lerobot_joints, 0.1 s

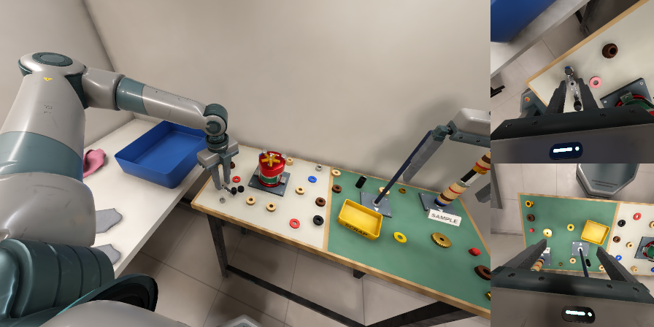R joints 101 44 -82 103 -79 103 -120, 586 -247 992, 0 0 -100, 0 100 0, 128. L joints 110 56 -123 122 91 -70 132, 504 314 802, 0 0 -100, 94 -35 0, 31. Torso joints 587. Base. Camera 131 37 1319, 66 33 -68, 44 -90 0
{"right_j1.pos": 101.2, "right_j2.pos": 44.3, "right_j3.pos": -82.4, "right_j4.pos": 102.9, "right_j5.pos": -78.5, "right_j6.pos": 103.0, "right_j7.pos": -119.6, "right_grip.pos": 100, "left_j1.pos": 110.1, "left_j2.pos": 55.9, "left_j3.pos": -123.3, "left_j4.pos": 121.5, "left_j5.pos": 91.0, "left_j6.pos": -70.2, "left_j7.pos": 131.8, "left_grip.pos": 24, "t1.pos": 587.3, "forward.pos": 0.0, "left.pos": 0.0, "turn_left.pos": 0.0}

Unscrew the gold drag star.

{"right_j1.pos": 101.2, "right_j2.pos": 44.3, "right_j3.pos": -82.4, "right_j4.pos": 102.9, "right_j5.pos": -78.6, "right_j6.pos": 102.9, "right_j7.pos": -119.6, "right_grip.pos": 100, "left_j1.pos": 112.0, "left_j2.pos": 54.3, "left_j3.pos": -120.7, "left_j4.pos": 120.7, "left_j5.pos": 94.7, "left_j6.pos": -72.9, "left_j7.pos": 105.0, "left_grip.pos": 55, "t1.pos": 588.1, "forward.pos": 0.0, "left.pos": -0.1, "turn_left.pos": 0.0}
